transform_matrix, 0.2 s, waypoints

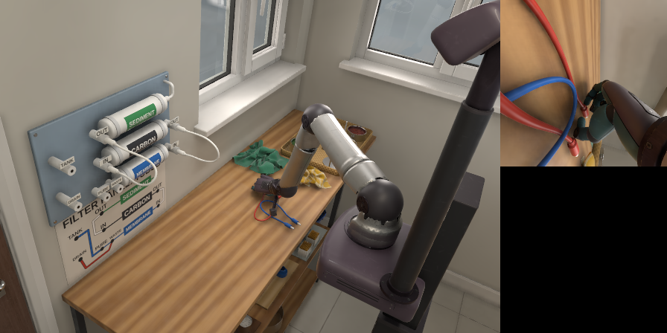R 554 -371 2, 12 -69 -71, 99 17 0, 16, tips 16 24 107, 18 65 108, 6 43 75, -10 40 66, -21 39 59. Camera -39 939 1108, 38 -73 -57, -85 -51 9
matrix: -0.119 0.985 0.125 0.554 0.700 0.172 -0.693 -0.371 -0.704 0.005 -0.710 0.002; gripper: 0.016; thumb: 0.016 0.024 0.107; index: 0.018 0.065 0.108; middle: 0.006 0.043 0.075; ring: -0.010 0.040 0.066; little: -0.021 0.039 0.059

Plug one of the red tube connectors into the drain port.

matrix: -0.120 0.985 0.124 0.554 0.701 0.172 -0.692 -0.371 -0.703 0.004 -0.711 0.001; gripper: 0.010; thumb: 0.017 0.027 0.107; index: 0.018 0.060 0.108; middle: 0.006 0.043 0.074; ring: -0.010 0.041 0.066
